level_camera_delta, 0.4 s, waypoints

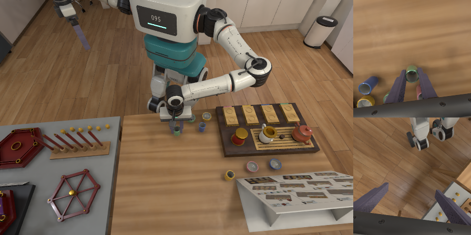R -475 483 790, 0 100 0, 52 0 -86, 128. L -24 738 414, 0 100 0, -100 0 -4, 31. Base. Camera 783, -3 83 55, 100 3 0

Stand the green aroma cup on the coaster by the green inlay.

R500500500500500500500 L544443505501499500470 B500500500
